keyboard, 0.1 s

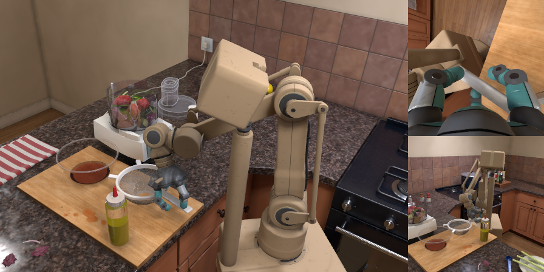R -46 828 930, 31 86 -40, -55 51 66, 47, tips 0 -34 120, 29 17 119, -29 17 119. Camera 1842, 2 53 85, 100 -5 0

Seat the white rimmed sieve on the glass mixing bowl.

> a7 s7 k2 e2 l1
